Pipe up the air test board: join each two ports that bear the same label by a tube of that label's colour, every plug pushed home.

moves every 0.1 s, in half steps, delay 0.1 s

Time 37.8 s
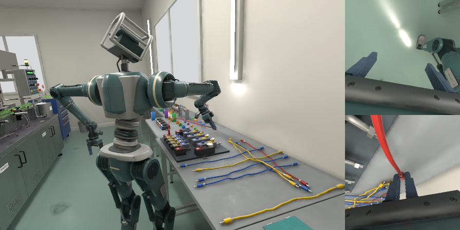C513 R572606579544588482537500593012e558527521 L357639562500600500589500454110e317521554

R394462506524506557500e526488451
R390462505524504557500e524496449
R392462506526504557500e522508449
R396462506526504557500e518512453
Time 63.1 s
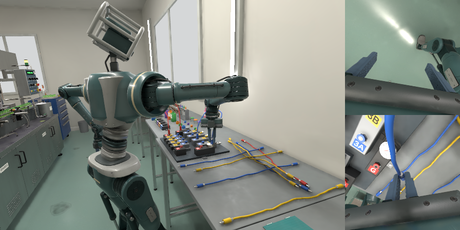C513 R548596493499600492594498467012e559519426 L372639549500600500573500432110e332521552

R414466603539534482500
R416472603535536479500
R418474605533536479500
R420478605531536477500
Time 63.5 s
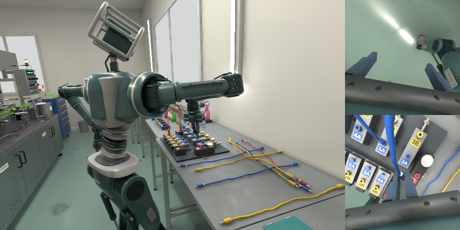C513 R530589515514597519584498446012e559517441 L372639549500600500573500432110e332521551

R422480605529534477500e450500650
R426484607529532475500
R429492609527532473500
R439512610523530473500
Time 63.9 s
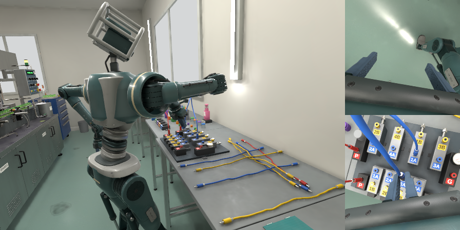C513 R514585537536587533568499427012e549518472 L372639549500600500573500432110e332521551

R454534602519526475500e393536612
R479552569513516483500
R501556536506506492500
R510538510
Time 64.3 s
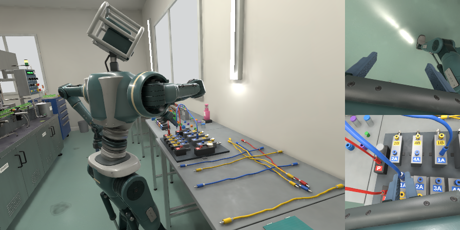C513 R504590557557574536554499416012e530525494 L372639549500600500573500432110e332521552

R506516502500500500500
hold
hold
hold
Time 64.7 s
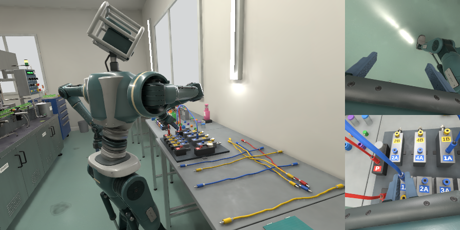C513 R505595558557573536554500416012e529528495 L372639549500600500573500432110e332521552

hold
R502508498
R504514496
R504516498500500498500
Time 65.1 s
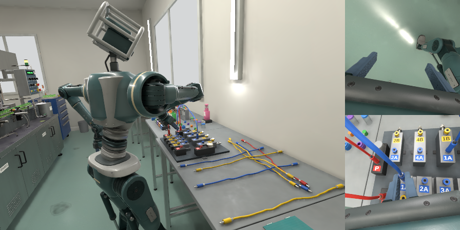C513 R505596558557574536554499416012e529528495 L372639549500600500573500432110e332521552

R502510500
R500506500
R502504500
R502508500
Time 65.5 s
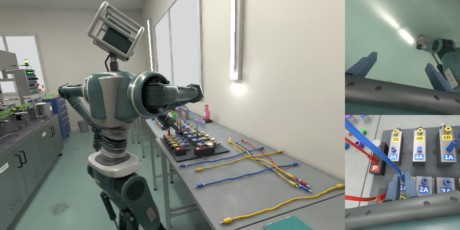C513 R505598558558573536554499416012e528530495 L372639549500600500573500432110e332521552

R500512500
R500512498
hold
hold
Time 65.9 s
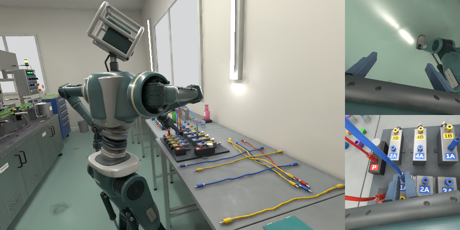C513 R505599558558573537554500416012e528531495 L372639549500600500573500432110e332521552

hold
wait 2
R502512498
R502520498
R502528498e494510504
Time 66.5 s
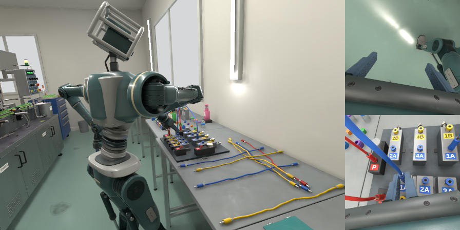C513 R505600558558573537554500416012e528531495 L372639549500600500573500432110e332521552

R502532498
R502530498
R502524498
R502512498
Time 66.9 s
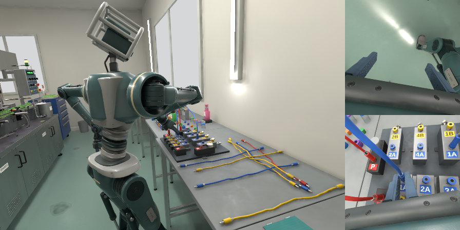C513 R505602558559571537553500415012e527532496 L372639549501600500573500432110e332521551

R502500498
R502498500
hold
hold
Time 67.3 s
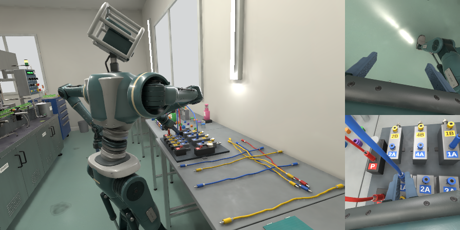C513 R505602558558573536554499416012e528532495 L372639550500600500573500432110e331521551

hold
R502498498498500500511
hold
R500498500500500500500
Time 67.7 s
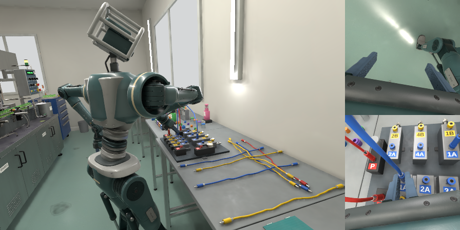C513 R505602558558573536554499416017e528531495 L372639549500600500573500432110e331521551

hold
R496496498
R483474485500500502500
R469450469498500506500
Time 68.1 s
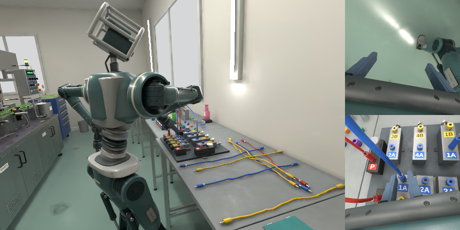C513 R505601558558573536554499416023e528531495 L372639549500600500573500432110e331521551

R479448435487502519503e537466474
R504462402479504533504e571472439
R533490383472506545500e596488402
R549512378470506553500e599508374
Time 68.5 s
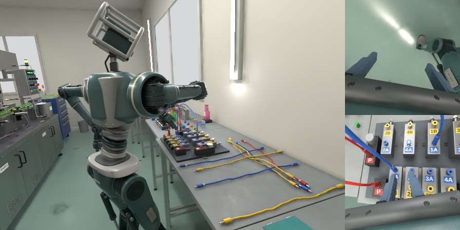C513 R502592545548583529553499415027e536526489 L372639549500600500573500432110e332521552

R555522378468508555500e592516356
R557522378468508555500e572514351
R555520376470506555500e554510346
R555518378472506555500
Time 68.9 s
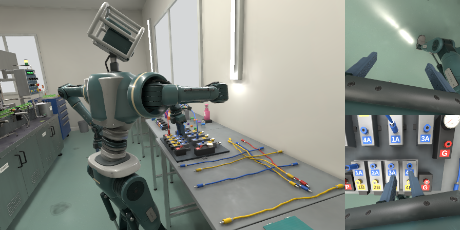C513 R513595520515599507549499413027e554527461 L372639549500600500573500432110e332521551

R555516378472508555500
R555514378472508555500
R555512380474508555500
R555512382474508555500
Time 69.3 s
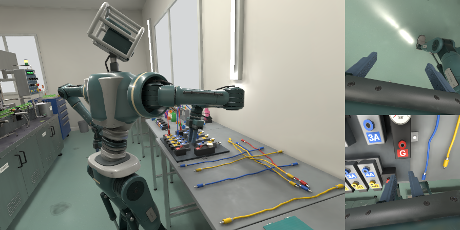C513 R524598495475596488544500410027e559530431 L372639549500600500573500432110e331521551

R553516384474508555500
R547522390476506553500
R528534415482504539500e493514478
R510538444491502524500
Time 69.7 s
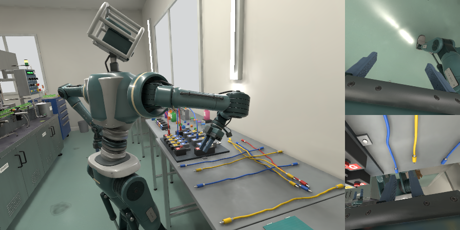C513 R535602470439575474538500408027e557533415 L372639549500600500573500432110e331521551

R501526474496502510500
hold
hold
R500500502500498500500
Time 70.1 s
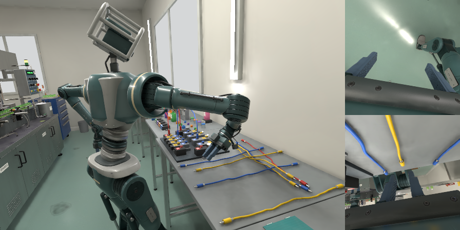C513 R536607463431567473537500407027e556535414 L372639549500600500573500432110e331521551

hold
hold
R486516495500502500500
R474534489
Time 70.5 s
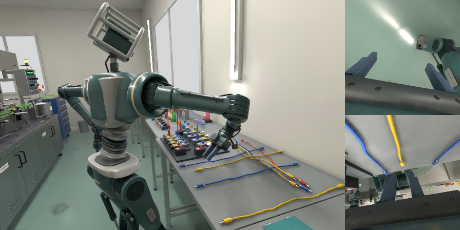C513 R536607463431567472537500407027e556535414 L372639549500600500573500432110e331521551

R463548482498502500500
R459554482498502500500
R465546485500502500500
R474532489
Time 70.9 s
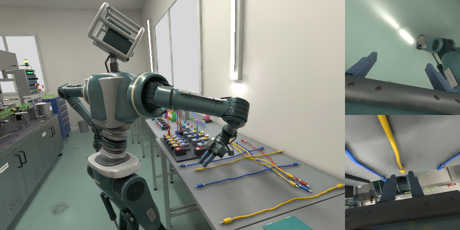C513 R529616460430566472536499407027e555538413 L372639549500600500573500432110e331521551

R488516496
hold
R498502500
hold
R498502500500500500473
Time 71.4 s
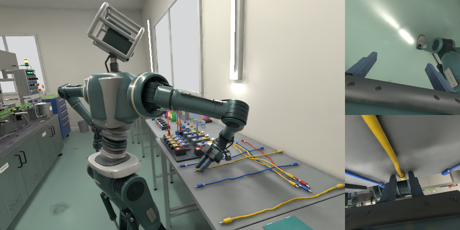C513 R526620459430567473536500407027e555540413 L372639549500600500573500432110e331521551

hold
hold
hold
hold
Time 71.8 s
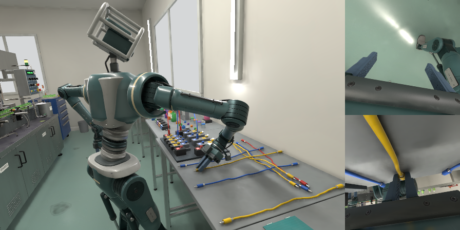C513 R526620459430566473536500407013e555540413 L372639549500600500573500432110e331521551

hold
R502468502502502496500
R506430508502506490500
R515396523505514486500
R520380537505522486500e494450462
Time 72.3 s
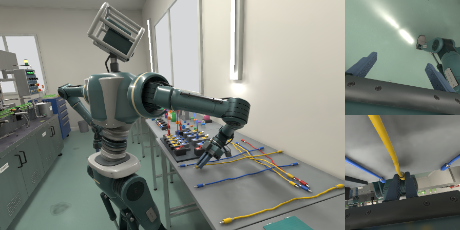C513 R526613460432569475534500406012e554536409 L372639549500600500573500432110e331521551

R524372545502526488500e495452472
R526374549500530492500e497460482
R528374549500532496500
R530372549500532498500
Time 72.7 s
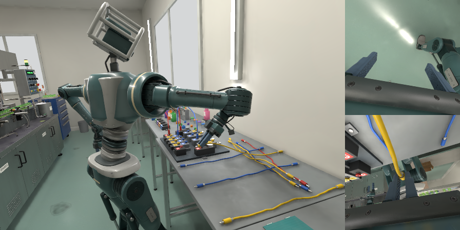C513 R531588468436576489516499401012e553527403 L372639549500600500573500432110e331521551

R532372549500532498500
R534374549500532498500
R536374548500534498500
R536376546500534498500
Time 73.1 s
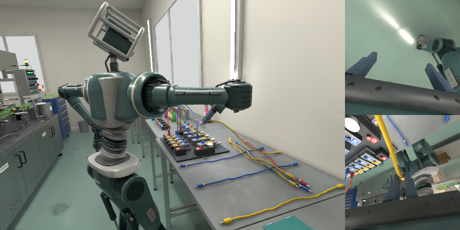C513 R538561478437577504493499400012e554522403 L372639549500600500573500432110e332521551

R540374542500534498500e507462524
R545376536500534496500
R551376530498534494500
R555378524496536494500
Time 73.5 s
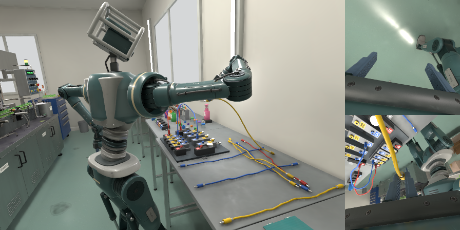C513 R546535487442579519468500405012e555514409 L372639549500600500573500432110e332521551

R563384517494538492500
R574392507493542486500
R589416488485546479500e493442530
R595446468479550475500e488448511
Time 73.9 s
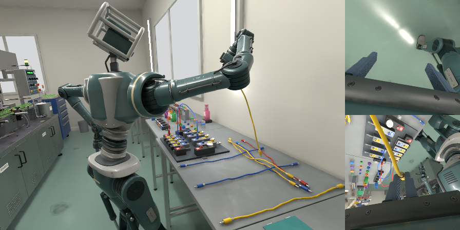C513 R560511491454583531443499417012e556505417 L372639549500600500573500432110e332521551

R586488456477554475500e489470488
R564528455477552479500e493498470
R517570487479532483500e499518470
R473594527479506485500
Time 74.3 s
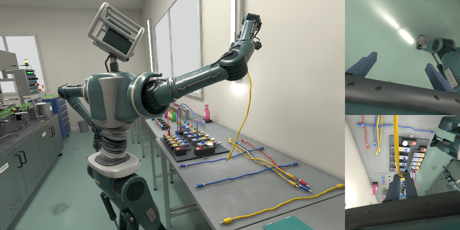C513 R576506483479593530417500444012e554499416 L372639549500600500573500432110e331521551

R452608554477480483500
R453608562475462481500
R459604562473452479500
R463598563475448475500e511504569
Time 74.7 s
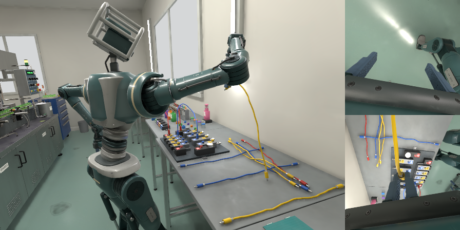C513 R569527491490599513423500437012e556503418 L372639549500600500573500432110e332521551

R468590559479446473500e507502566
R470582555483446471500e503500562
R474576553485444471500
R478570553489444470500
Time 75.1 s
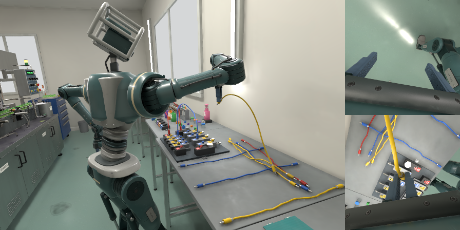C513 R562546504508600496452500412012e557503432 L372639549500600500573500432110e332521551

R480566553493444472500
R480562551495444472500
R480558551499442472500
R480556551501442472500
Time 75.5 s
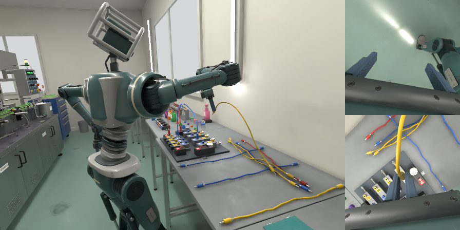C513 R558560515530595497491499400012e557506443 L372639549500600500573500432110e331521551

R480556551505442472500e499516524
R482556551507442474500e499516520
R482558553509440474500e501524514
R484562555513440477500e502530510
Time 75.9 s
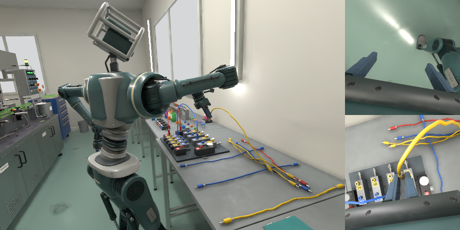C513 R554572525546588515533499406012e557510449 L372639549500600500573500432110e331521551

R488574560515444479500
R491584562515448483500
R500580546510464488500
R507568528506482494500
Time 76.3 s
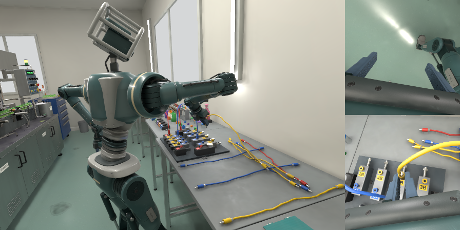C513 R550587538547578542568499426012e557518452 L372639549500600500573500432110e331521551

R507538512
hold
R502500500
R500500500500500500500
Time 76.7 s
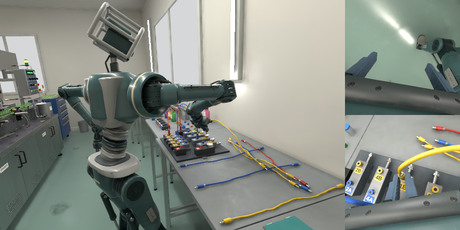C513 R551596541545575548574499432012e557524453 L372639549500600500573500432110e331521551

hold
hold
R500506496500500498500
R502514494e500502500
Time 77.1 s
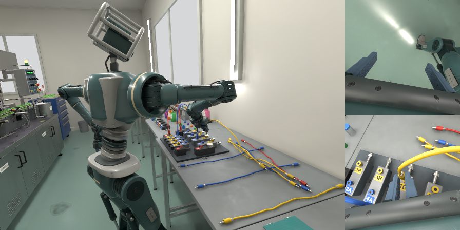C513 R551596541545575548574499432012e557524453 L372639549500600500573500432110e331521551

R502518496
R502512500
R500508500
R502504502
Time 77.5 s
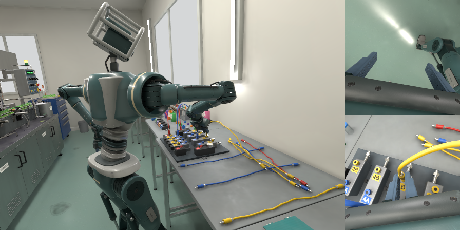C513 R552599541545575548574499432012e557525453 L372639549500600500573500432110e332521551

R502506502
R500510498
R500510498
R502508498
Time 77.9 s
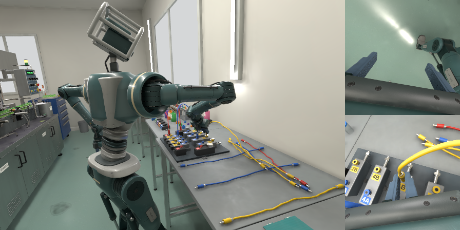C513 R551600541545575548574499433012e557526454 L372639549500600500573500432110e332521551

hold
hold
R502514498
R500522498
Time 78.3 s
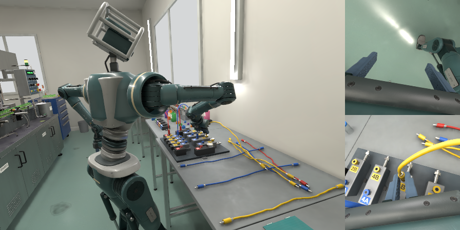C513 R551600541545575549574499433012e557526454 L372639549500600500573500432110e332521551

R502530498
R502534498
R502534498
R502524498
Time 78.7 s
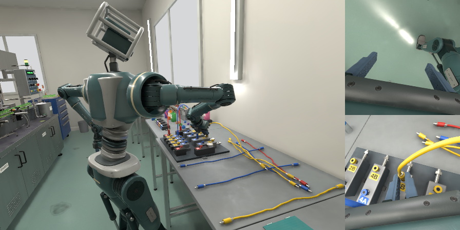C513 R551603541546574549574499433013e556529454 L372639549500600500573500432110e332521551

R502512498
R502500498e500488504
R502498498
hold
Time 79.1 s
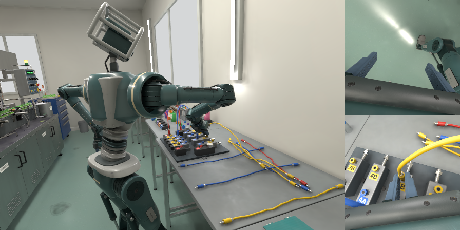C513 R551603541546574549574499433012e557528454 L372639549500600500573500432110e332521551

hold
hold
R500498498498500500511
hold
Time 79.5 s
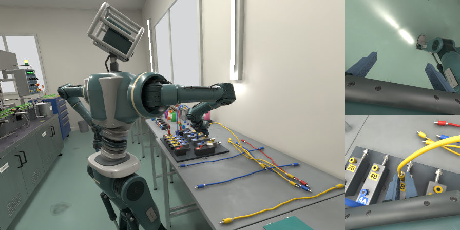C513 R551603541545575549574499433012e556527454 L372639549500600500573500432110e331521551

hold
hold
R498494500
R489472486
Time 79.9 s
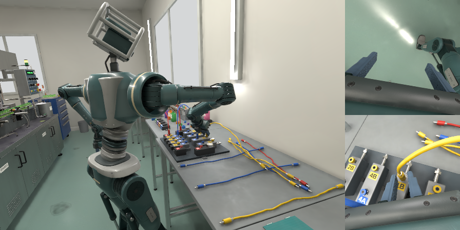C513 R551603541545575548574499433023e557527454 L372639549500600500573500432110e331521551

R479450469498498502500
R484444447486486511500
R499454432473474521503
R517476429465468525500
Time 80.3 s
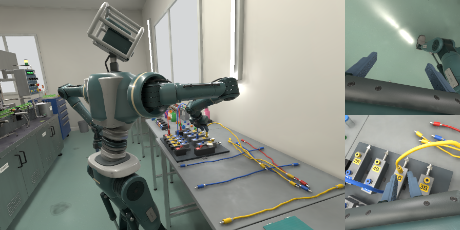C513 R549593533539580546578498437023e558521448 L372639549500600500573500432110e331521551

R529494431463464526505e500454442
R541506434461462524500e500472454
R549508430461462520500e499488464
R557512418459460516500e499498472
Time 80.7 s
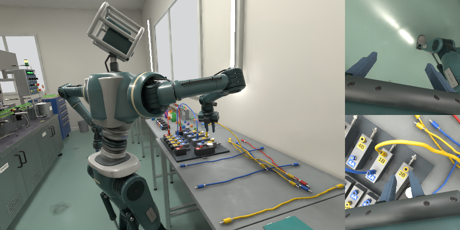C513 R555592518514595528591499459028e559512434 L372639549500600500573500432110e332521551

R566512411459458514500e499500480
R572512405458456510500e500504488
R576512403458456506500e500502496
R574512403456458502500e500498506
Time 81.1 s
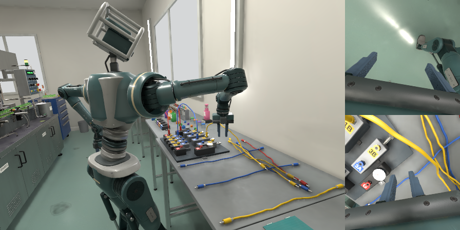C513 R569594500501600501599500488028e559512429 L372639549500600500573500432110e331521551

R572510407454460500500e501510514
R570508413452462496500e503516518
R568512417452464492500e503520522
R569518417450464488500e503526522
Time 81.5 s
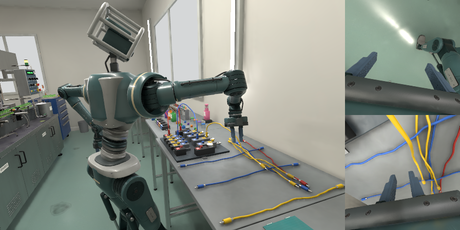C513 R584596481505595469599500516028e559514431 L372639549500600500573500432110e331521551

R565526421454466488500e501526516
R553534438464474489500e502534510
R534538457478484491500e502532504
R515526479490492496500e500522502
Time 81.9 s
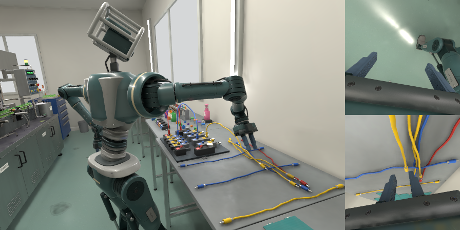C513 R596602466520582446593501536028e560520434 L372639549500600500573500432110e332521551

R506510492
R502500500500500498500
hold
hold
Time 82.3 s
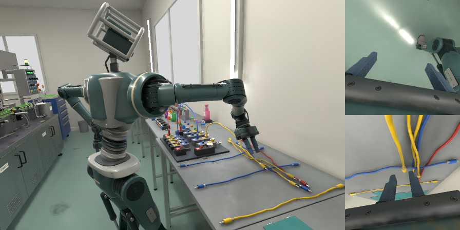C513 R598604464522580445593500538028e560522434 L372639549500600500573500432110e331521551

R504512490496502498500
R511524480492506498500
R515538471490508496500
R519542467488508496500
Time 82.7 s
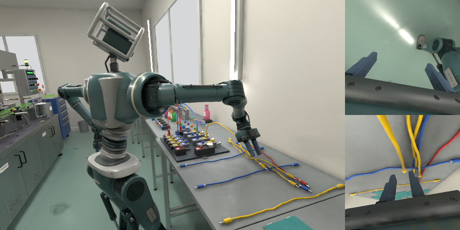C513 R599607462522578441594500535028e559524436 L372639549500600500573500432110e331521551

R518544463488508496500e496540510
R518544463490506498500e494540504
R511538470
R507526480
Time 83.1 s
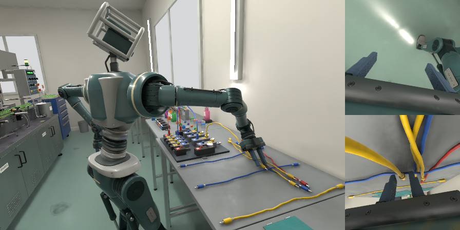C513 R603616454520573434595501530028e559532438 L372639549500600500573500432110e332521551

R502512492
R502504496
hold
hold
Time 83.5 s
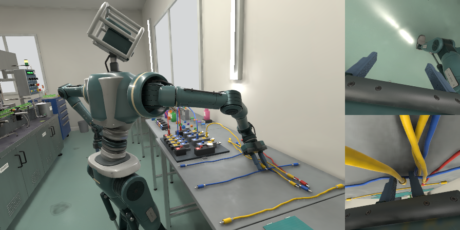C513 R603619452520573435595501530028e558534438 L372639549500600500573500432110e332521551

hold
R500502500
R500506500
hold
